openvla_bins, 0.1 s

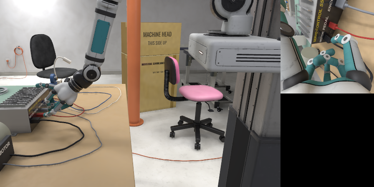R -389 67 917, -77 62 14, 56 77 -31, 98, tips 0 -119 127, 29 -10 147, -13 -17 93, -18 24 147, 12 4 124. Camera 452, 1 -95 -32

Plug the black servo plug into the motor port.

139 118 126 128 128 128 158 128 128 128 128 128 128 128 128 128 128 128 128 128 128 128
